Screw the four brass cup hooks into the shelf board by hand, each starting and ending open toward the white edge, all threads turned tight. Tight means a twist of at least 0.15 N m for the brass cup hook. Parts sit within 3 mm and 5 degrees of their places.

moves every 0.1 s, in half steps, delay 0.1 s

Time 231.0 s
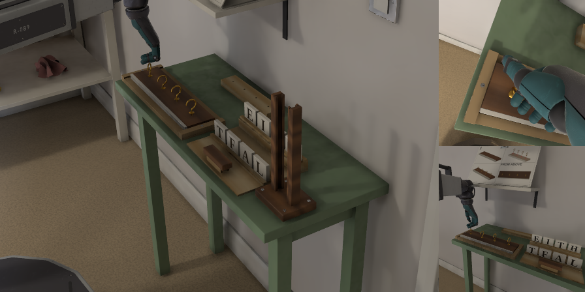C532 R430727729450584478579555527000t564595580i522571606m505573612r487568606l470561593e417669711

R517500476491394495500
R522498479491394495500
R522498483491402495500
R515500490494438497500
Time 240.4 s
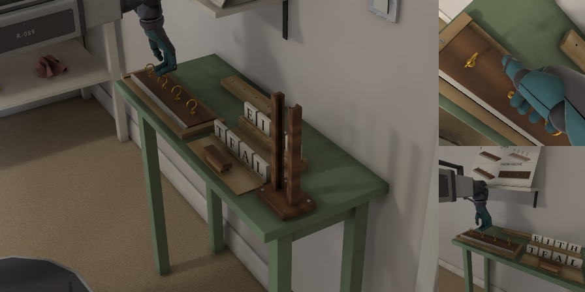C532 R442727708454584470575554537000t564595580i523570606m505573612r488568606l469561593e426669694

hold
hold
R502512500
R502524500
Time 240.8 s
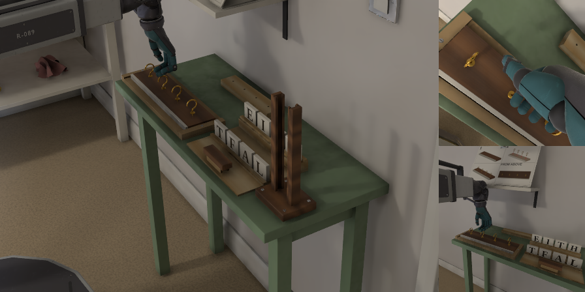C532 R442728708454584470575554537000t564595580i523570606m505573612r488568606l469561593e426670694

R500528498
R500526500500504500500
R499518506502528502500
R498506512504554503500
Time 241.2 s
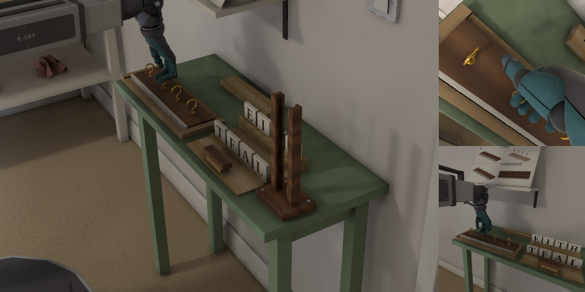C532 R441734708451584475578555531000t564595580i523570606m505573612r488568606l469561593e426674694

R498500514504562503500
R500498514504556503500
R502498514504550503500m501500500
R503500512502542502500i499501500
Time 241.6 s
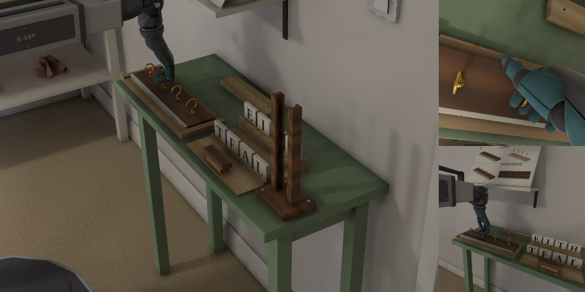C532 R441733713444583503583556494000t564595580i524569606m503574612r488568606l469561593e426674694

R503502508502524502500i499502500m502499499
Ri498503500m503498499
hold
Ri497504501m504497499
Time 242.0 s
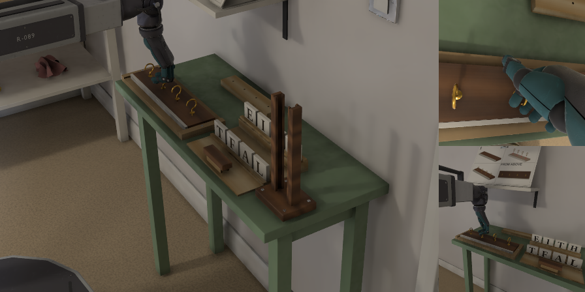C532 R440733713444583507582556489000t564595580i524569605m503575612r488568606l469561593e426674694

R504502501500500502500
Ri497504501
Ri498505501m505496499
Ri497505501
R504504503502508502500
R505506505502514502500i497506501
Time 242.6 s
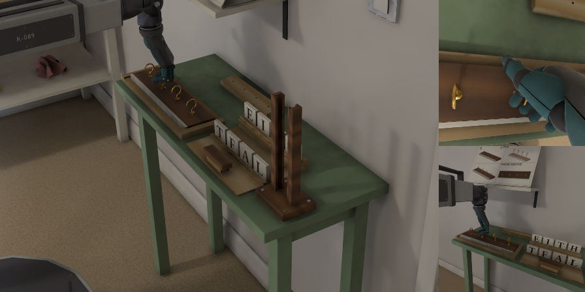C532 R440733713444583507582556488000t564595580i524569605m503575612r488568606l469561593e426674695

R505506505502510502500m504495499
Ri496507502m505495500
hold
Ri495507502m505494499
